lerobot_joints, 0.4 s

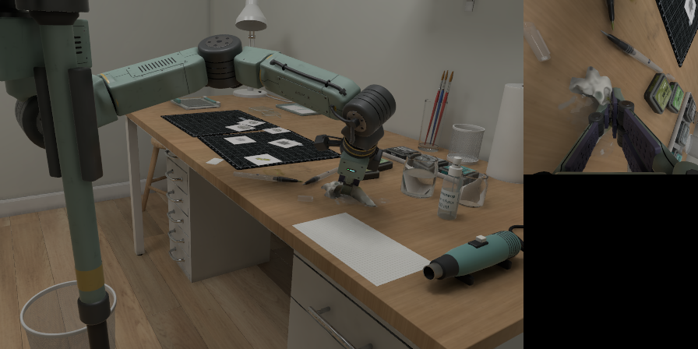R joints 41 107 102 84 -81 -105 -25, 457 -548 761, 59 11 -80, 81 -12 58, 2. Torso joints 496. Camera -454 -579 1101, 91 23 -34, 25 -97 4
{"j1.pos": 40.5, "j2.pos": 106.6, "j3.pos": 102.3, "j4.pos": 83.8, "j5.pos": -80.6, "j6.pos": -104.6, "j7.pos": -24.7, "grip.pos": 2, "t1.pos": 496.1}

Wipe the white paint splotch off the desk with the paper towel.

{"j1.pos": 43.3, "j2.pos": 106.5, "j3.pos": 103.9, "j4.pos": 80.4, "j5.pos": -81.0, "j6.pos": -104.7, "j7.pos": -23.5, "grip.pos": 4, "t1.pos": 497.1}
